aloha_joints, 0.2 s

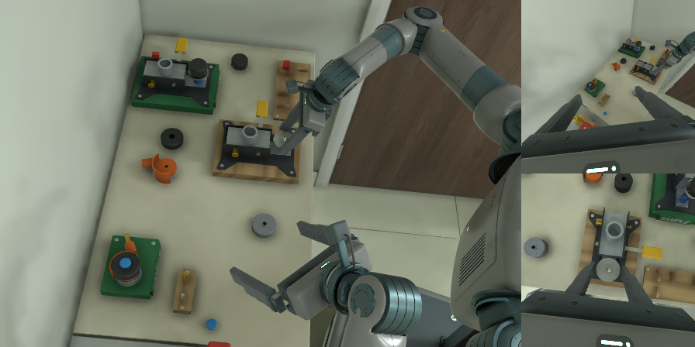R joints 71 54 -69 125 -113 89 52, 578 -247 844, 34 9 -94, 26 -97 0, 63. L joints 99 61 -45 132 -81 91 42, 493 236 1193, 62 -39 -68, -54 -84 0, 128. Torso joints 592. Base. Camera 451 649 2049, 11 -54 -84, -94 -32 8
[1.734, 1.071, -0.778, 2.299, -1.422, 1.580, 0.737, 1.00, 1.234, 0.936, -1.196, 2.181, -1.964, 1.548, 0.910, 0.49, 0.592, 0.000, 0.000, 0.000]

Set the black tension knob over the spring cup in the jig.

[1.730, 1.073, -0.778, 2.303, -1.424, 1.577, 0.737, 1.00, 1.281, 0.942, -1.191, 2.166, -1.918, 1.565, 0.901, 0.55, 0.594, 0.000, 0.000, 0.000]
